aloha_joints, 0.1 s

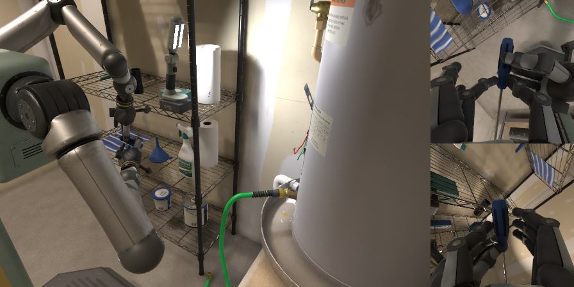R joints -4 41 -54 121 17 5 -120, 437 9 817, 70 71 8, -42 50 -76, 36, tips 0 -27 144, 23 26 146, 0 26 146, -23 26 146. L joints 121 -5 -119 109 -69 23 -107, 419 21 857, 5 29 -96, -53 -80 -27, 13, tips 0 16 143, 23 -78 145, 0 -14 146, -23 -78 145. Torso joints 625. Camera -194 -815 1355, 73 49 -48, 55 -83 0
[2.119, -0.087, -2.072, 1.898, -1.201, 0.400, -1.859, 0.10, 0.000, 0.016, 0.143, 0.023, -0.078, 0.145, 0.000, -0.014, 0.146, -0.023, -0.078, 0.145, -0.074, 0.710, -0.944, 2.105, 0.303, 0.089, -2.088, 0.28, 0.000, -0.027, 0.144, 0.023, 0.026, 0.146, 0.000, 0.026, 0.146, -0.023, 0.026, 0.146, 0.625]

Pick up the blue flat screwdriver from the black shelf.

[2.119, -0.087, -2.071, 1.899, -1.202, 0.400, -1.858, 0.00, 0.000, -0.007, 0.132, 0.023, -0.078, 0.145, 0.000, 0.028, 0.116, -0.023, -0.078, 0.145, -0.069, 0.705, -0.945, 2.102, 0.300, 0.086, -2.088, 0.30, 0.000, -0.029, 0.145, 0.023, 0.027, 0.147, 0.000, 0.027, 0.147, -0.023, 0.027, 0.146, 0.625]
